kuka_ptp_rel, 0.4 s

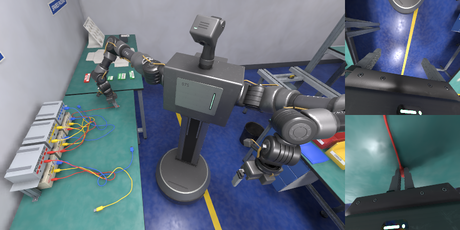R joints 77 119 -128 98 -52 7 -58, -5 -647 15, -13 19 -97, -82 -57 0, 10. L joints 133 44 -117 133 -73 24 -156, 401 292 312, 0 0 -100, -49 87 0, 110. Torso joints 788. Camera 735 77 883, -67 -22 -71, -35 93 5

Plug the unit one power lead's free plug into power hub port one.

R: PTP_REL {A1 -0.88, A2 0.77, A3 2.00, A4 0.82, A5 -1.22, A6 0.08, A7 0.00}
R: GRIP(0.0)
L: PTP_REL {A1 -0.02, A2 0.06, A3 -0.02, A4 0.05, A5 0.01, A6 -0.06, A7 -0.01}
